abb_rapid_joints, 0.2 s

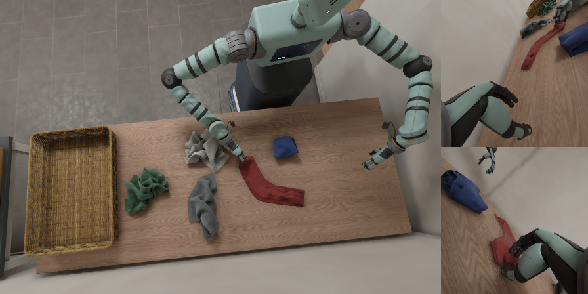R joints 6 76 -27 119 -5 -14 77, 465 -297 24, 45 22 -87, 78 38 50, 26, tips 13 21 104, 18 58 105, 3 59 105. L joints 72 63 -52 83 114 -70 0, 608 226 151, 0 0 -100, -64 77 0, 46, tips 13 -10 105, 18 -69 106, 3 -69 106. Torso joints 211. Base. Camera 620 -420 1186, -19 3 -98, 22 98 -1
T_ROB_R: MoveAbsJ [5.9,76.3,-27.4,118.7,-4.6,-13.7,77.4], vmax, fine, tool0;
T_ROB_R: g_MoveTo 25.6;
T_ROB_R: Set_thumb [12.7,20.5,104.2];
T_ROB_R: Set_index [18.0,58.4,105.2];
T_ROB_R: Set_middle [3.2,59.0,104.9];
T_ROB_L: MoveAbsJ [72.3,62.9,-52.5,82.8,114.2,-70.2,0.3], vmax, fine, tool0;
T_ROB_L: g_MoveTo 45.6;
T_ROB_L: Set_thumb [12.8,-10.4,104.7];
T_ROB_L: Set_index [17.9,-68.5,105.6];
T_ROB_L: Set_middle [3.4,-68.7,105.5];
Set_torso [211.2];
Set_base [0.0,0.0,0.0];

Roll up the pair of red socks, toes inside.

T_ROB_R: MoveAbsJ [8.2,75.5,-29.1,117.8,-2.5,-14.4,75.6], vmax, fine, tool0;
T_ROB_R: g_MoveTo 26.5;
T_ROB_R: Set_thumb [13.0,19.3,104.2];
T_ROB_R: Set_index [18.0,58.3,105.2];
T_ROB_R: Set_middle [3.2,59.1,104.9];
T_ROB_L: g_MoveTo 45.8;
T_ROB_L: Set_thumb [12.6,-10.0,104.2];
T_ROB_L: Set_index [17.8,-68.7,105.6];
T_ROB_L: Set_middle [3.4,-68.8,105.5];
